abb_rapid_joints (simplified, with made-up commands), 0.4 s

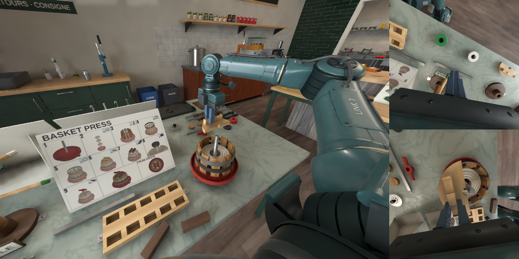R joints 122 56 -115 90 107 -92 121, 481 -339 256, -1 -1 -100, -100 0 1, 15. L joints 123 86 -104 117 -79 106 46, 339 399 253, 0 0 -100, -23 97 0, 0. Torso joints 402. Base. Camera 105 -45 528, 71 -42 -56, -51 -86 0
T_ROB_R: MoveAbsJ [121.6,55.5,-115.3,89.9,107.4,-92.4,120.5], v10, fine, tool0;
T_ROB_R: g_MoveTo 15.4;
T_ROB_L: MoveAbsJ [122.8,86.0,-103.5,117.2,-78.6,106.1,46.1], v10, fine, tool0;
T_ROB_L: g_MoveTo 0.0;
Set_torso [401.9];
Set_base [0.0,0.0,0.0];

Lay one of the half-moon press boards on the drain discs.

T_ROB_R: MoveAbsJ [121.7,55.6,-115.3,89.8,107.4,-92.5,120.5], v40, fine, tool0;
T_ROB_R: g_MoveTo 0.0;
T_ROB_L: MoveAbsJ [122.8,86.0,-103.5,117.3,-78.6,106.1,46.2], v40, fine, tool0;
Set_base [0.0,14.2,0.0];
